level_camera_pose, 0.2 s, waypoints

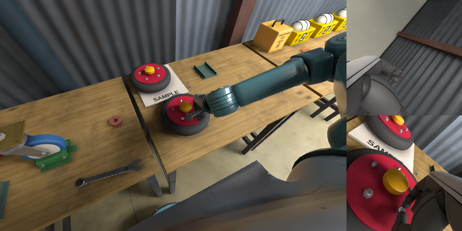R 98 476 352, 0 100 0, -15 0 99, 2, tips 18 34 106, 18 59 108, 7 44 74. L -552 -97 72, -34 -2 94, 90 26 34, 96, tips 15 12 123, 21 -106 124, 4 -106 125. Base. Head -25 54. Camera 534, 0 81 59, 100 0 0
R525619338500600500485500599002t500500500i500500500m500500500 L362476268466498594590526534096t500500500i500500500m500500500 B500500500 E500500

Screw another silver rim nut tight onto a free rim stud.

R525619338500600499516501599000t500503498i501496498m499500500
